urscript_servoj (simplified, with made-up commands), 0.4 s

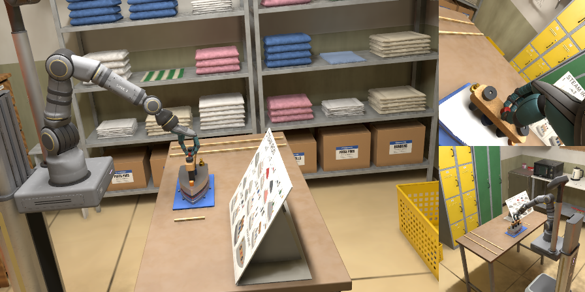R joints 33 10 34 120 -20 15 17, 501 6 155, 0 0 -100, 100 -1 0, 7, tips 13 30 105, 21 49 104, 4 49 105. Torso joints 577. Base. Camera 641 -1437 728, -2 93 -36, 100 -1 -9
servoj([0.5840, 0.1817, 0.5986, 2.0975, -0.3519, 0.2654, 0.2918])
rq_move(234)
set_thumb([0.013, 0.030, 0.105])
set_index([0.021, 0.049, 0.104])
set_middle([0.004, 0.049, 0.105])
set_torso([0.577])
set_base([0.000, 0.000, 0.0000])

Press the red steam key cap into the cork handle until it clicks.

servoj([0.5797, 0.1843, 0.5941, 2.0966, -0.3573, 0.2629, 0.2964])
rq_move(222)
set_thumb([0.013, 0.028, 0.105])
set_index([0.020, 0.051, 0.105])
set_middle([0.004, 0.052, 0.105])
set_base([0.000, 0.000, -0.0001])
